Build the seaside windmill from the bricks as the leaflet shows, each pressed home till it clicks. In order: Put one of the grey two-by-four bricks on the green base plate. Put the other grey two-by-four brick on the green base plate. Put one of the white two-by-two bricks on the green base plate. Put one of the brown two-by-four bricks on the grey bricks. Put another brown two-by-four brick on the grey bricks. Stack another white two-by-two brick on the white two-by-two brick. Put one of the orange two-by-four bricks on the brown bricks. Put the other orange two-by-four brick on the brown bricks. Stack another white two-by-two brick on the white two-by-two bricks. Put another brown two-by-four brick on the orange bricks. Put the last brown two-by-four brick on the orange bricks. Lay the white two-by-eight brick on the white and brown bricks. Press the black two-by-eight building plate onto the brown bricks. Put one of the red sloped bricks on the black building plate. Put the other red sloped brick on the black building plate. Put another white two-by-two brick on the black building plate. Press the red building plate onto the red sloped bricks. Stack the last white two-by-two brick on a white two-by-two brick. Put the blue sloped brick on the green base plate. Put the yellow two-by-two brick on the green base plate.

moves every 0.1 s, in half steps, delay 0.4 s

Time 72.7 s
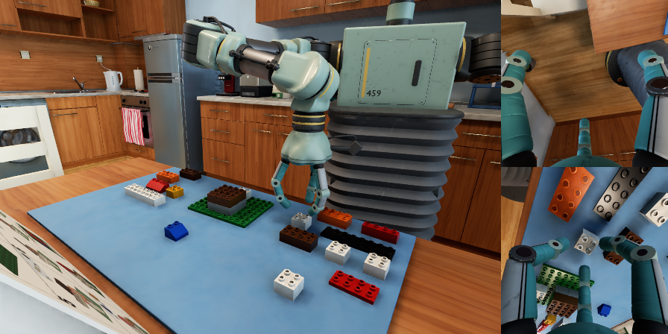C518 R523564378500600500444500417047t500469647i527515647m473516647e470485419 L629512324500600500405500532142t500582647i571459647m429459647e687466360

hold
R500500502
hold
hold
Rt500509500i493496500m507496500
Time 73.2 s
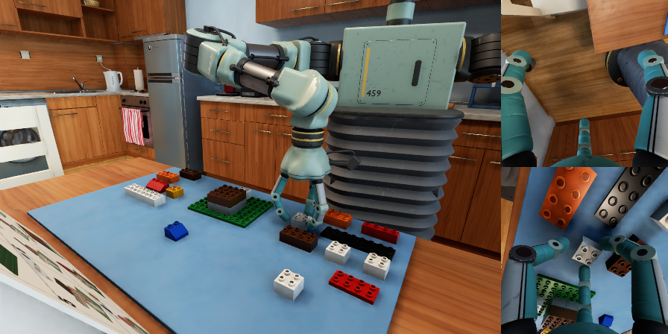C518 R523569378500600500444500417047t500469647i527515647m473516647e470488418 L629512324500600500405500532142t500582647i571459647m429459647e687466360

Rt500512500i490494500m510494500
Rt500512500i489494500m511494500
Rt500502499i497499499m503498499
Rt500507496i486494493m514493493
Rt500517490i475487484m525487484
Rt500523487i469483478m532484478
Rt500521488i470485480
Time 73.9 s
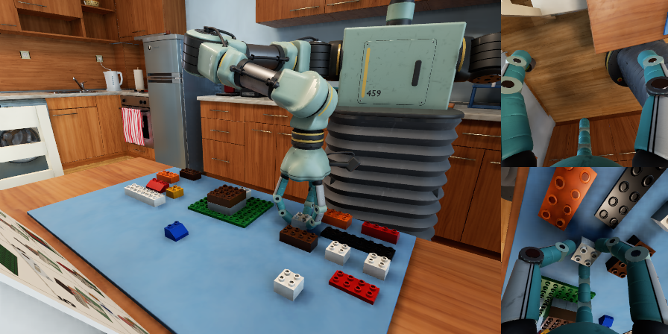C518 R523569378500600500444500417031t500479647i522511647m478512648e470488418 L629512324500600500405500532142t500582647i571459647m429459647e687466360

Rm530485480
hold
hold
R500488502i470486480
R500476502
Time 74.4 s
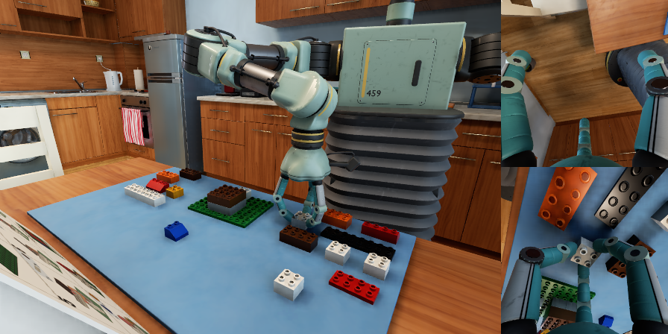C518 R523569378500600500444500417027t500481644i521509645m480510645e470488418 L629512324500600500405500532142t500582647i571459647m429459647e687466360

R500464502
R498456506
R482448522498500502500
R462442542498498502500
R435452567498498502500
